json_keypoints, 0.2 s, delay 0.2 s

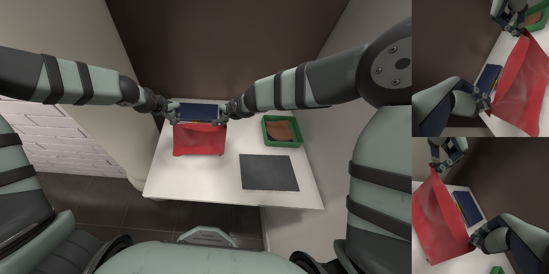R 535 -30 204, 0 1 -100, 94 33 0, 0, tips 14 35 104, 20 40 105, 5 37 104, -8 36 47. L 531 158 205, 1 0 -100, -95 32 -1, 0, tips 12 -33 105, 21 -40 105, 5 -38 104, -8 -36 47. Base. Head 5 54. Camera 127 7 671, 58 5 -81, 8 -100 0
{"right": {"points": [535.3, -30.8, 324.0, 525.7, -33.5, 204.0, 544.6, -26.9, 204.0], "thumb": [13.6, 35.4, 103.7], "index": [19.8, 40.3, 104.9], "middle": [5.1, 37.0, 104.0], "ring": [-8.2, 36.0, 47.3]}, "left": {"points": [530.0, 158.6, 325.1, 521.2, 161.5, 205.0, 540.1, 155.0, 205.2], "thumb": [12.4, -33.1, 104.7], "index": [21.0, -40.0, 104.9], "middle": [4.8, -38.2, 104.1], "ring": [-8.4, -35.9, 46.8]}, "base": [0.0, 0.0, 0.000], "head": [0.080, 0.949]}

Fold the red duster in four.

{"right": {"points": [533.9, -30.7, 332.3, 524.0, -33.4, 212.3, 542.9, -26.9, 212.2], "thumb": [16.8, 64.3, 86.9], "index": [14.8, 25.5, 97.0], "middle": [2.6, 24.3, 95.1], "ring": [-8.2, 35.2, 48.0]}, "left": {"points": [527.6, 157.9, 332.7, 518.5, 160.7, 212.7, 537.5, 154.2, 212.8], "thumb": [16.8, -65.8, 86.3], "index": [13.5, -23.7, 96.5], "middle": [3.3, -26.1, 95.7], "ring": [-8.4, -35.8, 46.9]}, "base": [0.0, 0.2, 0.000]}
